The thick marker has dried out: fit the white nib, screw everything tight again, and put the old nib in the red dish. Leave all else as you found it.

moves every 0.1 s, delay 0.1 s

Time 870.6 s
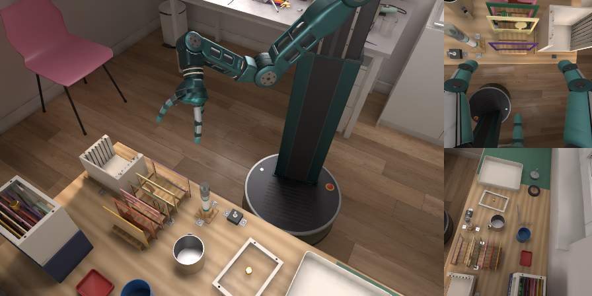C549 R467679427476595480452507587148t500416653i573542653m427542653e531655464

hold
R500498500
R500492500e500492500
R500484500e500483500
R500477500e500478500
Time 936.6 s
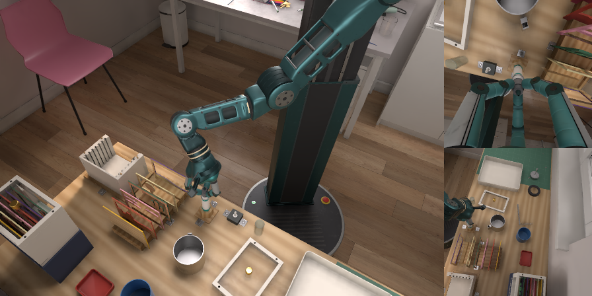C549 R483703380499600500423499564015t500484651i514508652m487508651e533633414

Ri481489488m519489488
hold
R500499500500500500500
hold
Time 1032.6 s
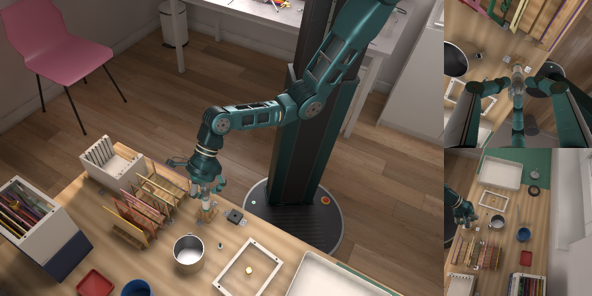C549 R484702380500600501549500587032t500475652i521512652m479512652e555647419

R499500500500449500500t500499500i502501500
R499499500500448499500t500499500m499501500
R499499500500448499500t500499500
R499499500500449500500t500499500
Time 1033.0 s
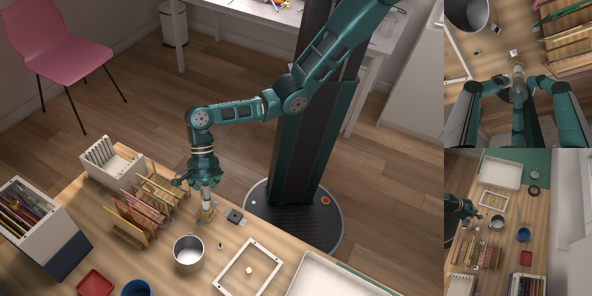C549 R484702380500600501474499597036t500474652i523513652m477513652e544641418

R500500500500449500500t500499500
R500499499500452499500
R500499499500470499500
R500499500500489499500
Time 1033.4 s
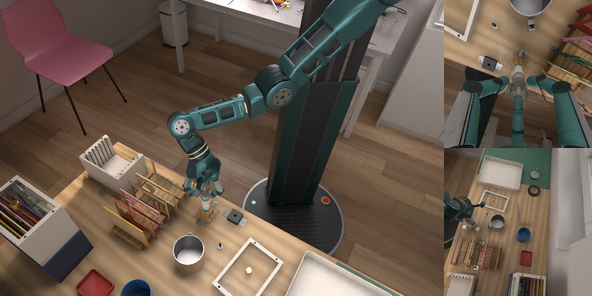C549 R484701380500600500417500556037t500473652i523513652m477514652e531631412

hold
R500499500
Rt500502500i498499500m502499500
Rt500505500i496498500m504498500
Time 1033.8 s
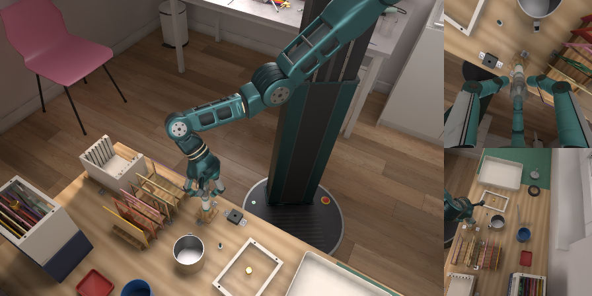C549 R484701380500600500415500553037t500473652i523513652m477513652e529628411

R499500500500501501500
R500500500500502501500t500504500i496498500m504498500
R501500500500502500500t500504500i496498500m504498500
Rt500505498i493496497m507496497
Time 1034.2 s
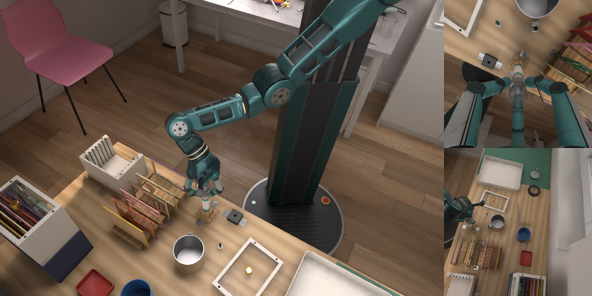C549 R484701380500600500416500554028t500478652i520511652m480511652e529629411

R500500500500504500500t500516492i480488488m520488488
R500501500500517500500t500525485i469482477m531482477
R500501500500532500500t500525486i469482478
R500500501500543500500t500525485i468482476m532482476
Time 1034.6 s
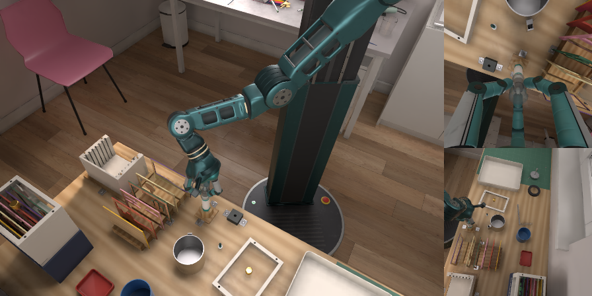C549 R483702380500600501427500569023t500481651i518510651m482510651e531631413

R500500501500548500500t500525485i467481475m533481475
R501500501500551501500
R501500500500551501500
R501500500500551500500
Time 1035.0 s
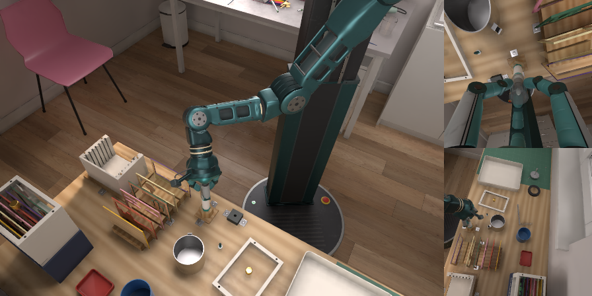C549 R483702380500600501490499600023t500481651i518510651m483510651e542641418

R500500501500552501500
R501501501500553501500
R501500501500550501500
R500500500500532501500t500527484m531482476
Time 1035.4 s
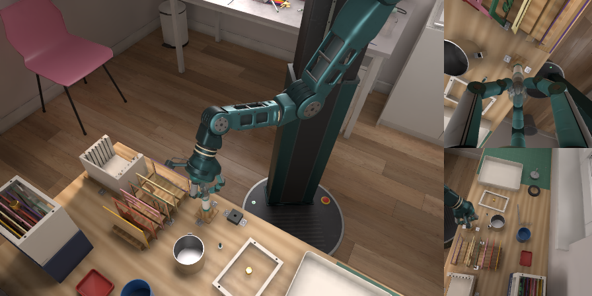C549 R484702380500600500561500579023t500480651i518510651m484509651e554647419

R499500501500513501500i466480474m530483478
R499500501
hold
hold
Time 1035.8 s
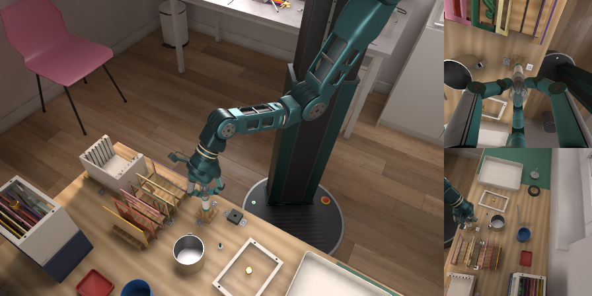C549 R484702379500600500574500567022t500480651i518511651m485509650e557648419

R499500501500501500500t500521489i473484482m523487484
R499500501500500500500t500507497i490494496m509495496
Rt500499500i500500501m500500501
R499500501501500500500t500499500i501500500m499501500
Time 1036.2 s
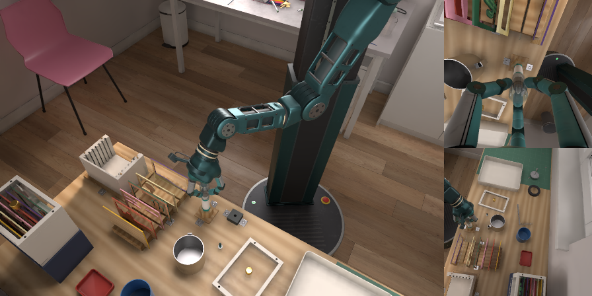C549 R484702380500600500573500568024t500479651i519511652m484509651e557648419

R499501501t500499500i501501500m499501500
R500500500500498499500t500499499i502501499m499501499
R500496500500493499500t500496500i504502500m495503500
R500490500500488500500t500494500i505503500m493504500
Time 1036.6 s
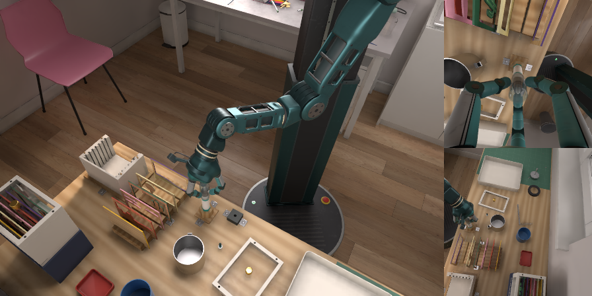C549 R484701380500600500571499570029t500476651i521512652m482511651e556648419

R500483500500485500500t500495501m494504501
R501477499499484501500
R503476494498485503500m498501501
R506479487496485505500
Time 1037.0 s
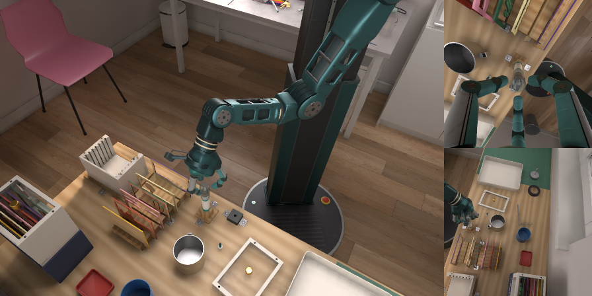C549 R484693379499600499554501584041t500471652i525515652m476514652e554647419

R512483474495485507500
R516489463494485508500
R517500459495484508500
R517513460495485509500
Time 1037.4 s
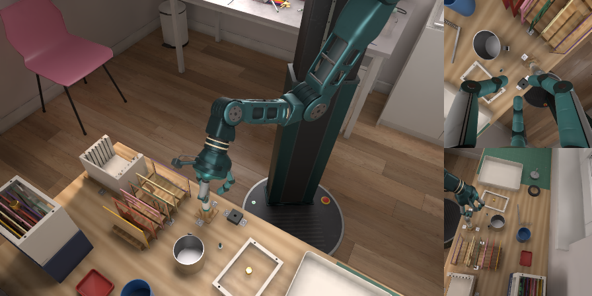C549 R489687367489599491532513594042t500471652i525515652m475514652e558648418

R514527467495485509500
R511536474496485510500
R508542482496485510500
R506544489496485511500
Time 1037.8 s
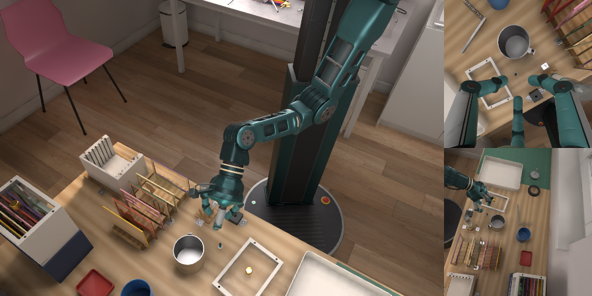C549 R494699353478596481508521597042t500471652i525515652m475514652e563650417

R503541495497486512500
R502536498497486512500
R502528500497486512500
R501520501498488511500
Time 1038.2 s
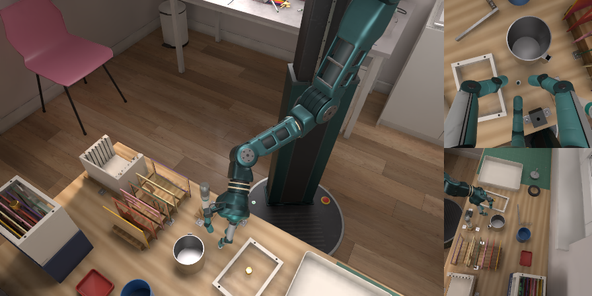C549 R495716350467590471483524595042t500471652i525515652m475514652e565650418

R500511501499492507500
R499503500500497503500
hold
hold
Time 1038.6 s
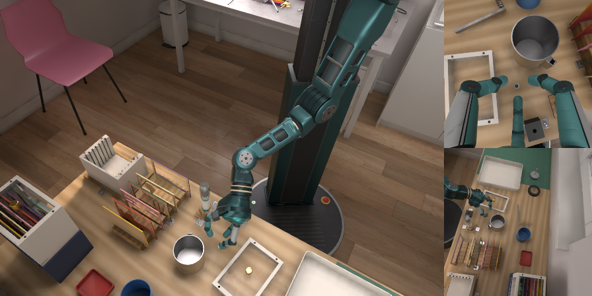C549 R495720350462586467472524593042t500471652i525515652m475514652e564650418

R502506500t500502500i498499500m502499500
R503512500500499500500i496498499m504498499
R502515500t500512496i484491494m516491494
R501515500t500502500i498499500m501499500
